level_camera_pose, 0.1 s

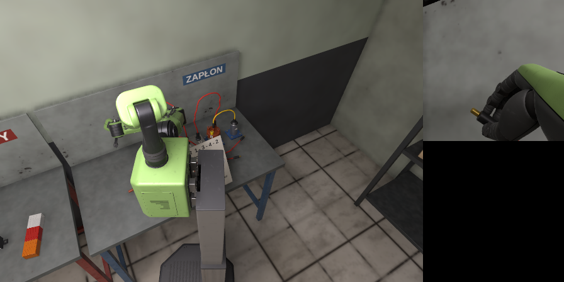R -531 1067 1050, 17 76 63, -93 -9 36, 10, tips 15 34 125, 24 59 126, 7 58 125, -10 43 56. Base. Camera 1348, -1 75 67, 100 1 0
R367767513517576563407491536010t500500500i500500500m500500500r500500500 B500500500

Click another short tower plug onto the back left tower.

R367767513517576563407491536000t504519494i498489496m499491495 B501500498
